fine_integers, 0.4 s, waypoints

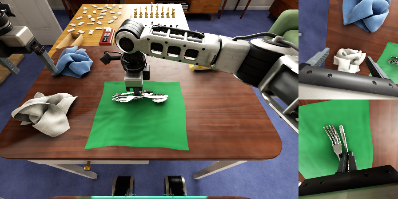R 419 43 819, 0 0 -100, 100 1 0, 5. L 431 356 915, 0 0 -100, 0 -100 0, 110. Base. Head 0 54. Camera 113 0 1201, 58 0 -81, 0 -100 0
41900,4338,81867,22142,22254,-10,454,43081,35593,91478,-31412,-20,-9,11000,0,0,0,2,9497

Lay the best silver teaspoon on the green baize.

41897,4338,81851,22138,22265,20,1954,43083,35574,91476,-31411,-20,-9,11000,-9,-1,1,22,9517
